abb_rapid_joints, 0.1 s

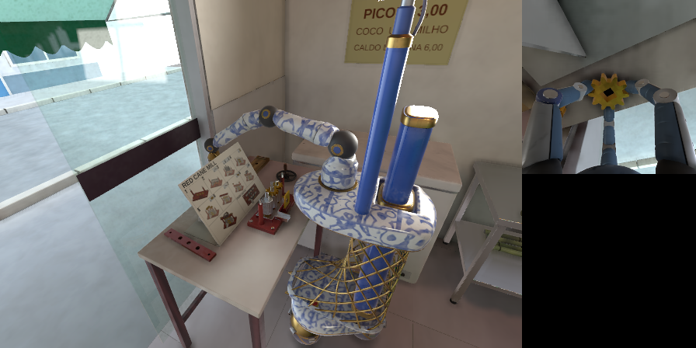R joints 10 74 34 58 -39 58 -13, 665 53 15, 0 0 -100, 80 59 0, 47, tips 0 -34 146, 29 17 146, -24 14 146. Torso joints 591. Base. Camera -74 912 772, 41 -75 -53, -89 -46 -4
MoveAbsJ [10.4,74.1,33.6,57.8,-38.9,57.8,-13.4], vmax, fine, tool0;
g_MoveTo 47.2;
Set_thumb [0.0,-33.8,146.4];
Set_index [28.7,17.3,146.4];
Set_middle [-23.7,13.7,145.5];
Set_torso [590.6];
Set_base [0.0,0.0,0.0];

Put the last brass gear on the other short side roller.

MoveAbsJ [10.3,74.1,33.4,57.7,-39.0,57.9,-13.2], vmax, fine, tool0;
g_MoveTo 27.3;
Set_thumb [0.0,-15.9,140.4];
Set_index [8.7,5.3,137.3];
Set_middle [-8.7,4.7,137.5];
Set_base [-0.1,0.0,0.0];
